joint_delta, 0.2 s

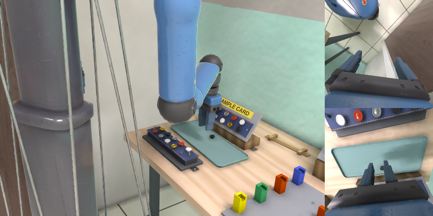R joints 0 -3 104 0 -101 35, 417 -214 75, 0 0 -100, 57 82 0, 29. L joints 24 -5 116 0 -112 -26, 371 341 137, 0 0 -100, 5 100 0, 94. Torso joints 736. Base. Camera -652 -490 617, 84 36 -40, 40 -92 2

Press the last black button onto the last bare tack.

R522545429498529478500 B500500500
